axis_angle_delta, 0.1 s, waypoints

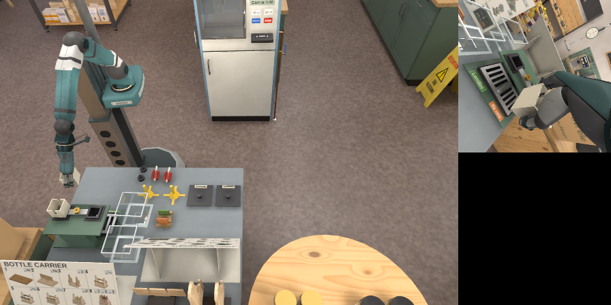R -86 -602 1004, -28 -4 -96, 11 -99 1, 53, tips 16 12 125, 24 80 126, 7 80 125. Base. Camera 610 -1428 2067, 1 65 -76, 100 -7 -5

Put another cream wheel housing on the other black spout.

position: 0.0 0.0 0.0; rotation: 0.57 -0.32 0.76 0.6; gripper: 3.8; thumb: 0.0 2.0 -0.3; index: -0.1 -1.1 -0.1; middle: 0.0 -1.1 -0.2
base: 12.4 -0.5 -5.3
